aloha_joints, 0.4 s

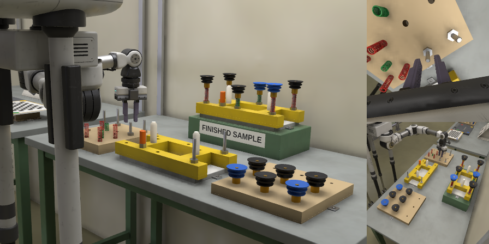R joints -83 94 83 94 85 96 101, 678 311 63, 0 0 -100, 92 -39 0, 26. Torso joints 617. Base. Camera -397 -976 407, 71 67 -21, 69 -72 2
[-1.442, 1.645, 1.455, 1.645, 1.489, 1.682, 1.764, 0.24, 0.617, 0.000, 0.000, 0.000]

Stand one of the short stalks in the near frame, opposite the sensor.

[-1.446, 1.606, 1.500, 1.660, 1.531, 1.639, 1.759, 0.24, 0.617, 0.000, 0.000, 0.000]
